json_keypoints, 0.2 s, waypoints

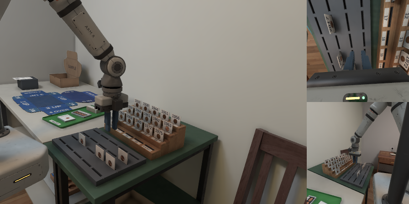R 234 401 920, 0 0 -100, 24 97 0, 18. Base. Camera 733 -133 1238, -50 82 -28, 84 54 8
{"arm": {"points": [234.1, 401.2, 1040.5, 229.4, 382.5, 920.5, 238.3, 419.0, 920.4]}, "base": [0.0, 0.0, 0.000]}

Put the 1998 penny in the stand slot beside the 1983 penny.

{"arm": {"points": [276.3, 353.1, 1038.1, 271.8, 334.3, 918.2, 280.6, 370.9, 918.0]}}
